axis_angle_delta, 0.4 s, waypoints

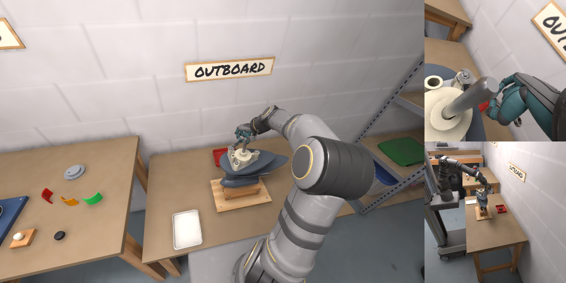R 519 -98 300, 0 0 -100, 93 37 1, 2, tips 14 30 90, 17 50 93, 6 38 53. Base. Head -12 44. Camera 21 142 818, 70 -15 -69, -21 -98 0

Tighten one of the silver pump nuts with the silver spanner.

position: -1.1 -0.6 0.0; rotation: 0.00 0.01 -1.00 9.7; gripper: 0.0; thumb: 0.3 0.8 -0.4; index: 0.1 -1.3 -0.7; middle: 0.0 0.0 0.0
base: 0.0 0.1 0.0
head: 0.1 0.0
